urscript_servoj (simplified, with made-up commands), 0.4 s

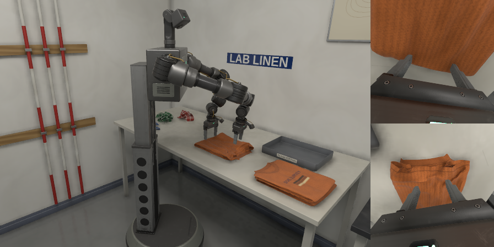R joints 72 -7 -103 66 -66 -7 13, 475 63 110, -6 13 -99, -51 -86 -8, 65. L joints 67 36 -123 119 -55 -39 -54, 297 255 51, 0 0 -100, -64 -76 0, 96. Torso joints 903. Base. Camera 316 -1484 736, -11 94 -32, 99 12 1
right: servoj([1.2540, -0.1179, -1.8002, 1.1556, -1.1589, -0.1140, 0.2183])
right: rq_move(105)
left: servoj([1.1626, 0.6346, -2.1539, 2.0845, -0.9519, -0.6751, -0.9402])
left: rq_move(32)
set_torso([0.903])
set_base([0.000, 0.000, 0.0000])

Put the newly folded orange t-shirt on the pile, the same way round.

right: servoj([1.2755, -0.0465, -1.8356, 1.3027, -1.1224, -0.1500, 0.0726])
left: servoj([1.2494, 0.6057, -2.1243, 2.1449, -1.0789, -0.6363, -0.6200])
left: rq_move(42)
set_base([0.000, 0.000, -0.0001])
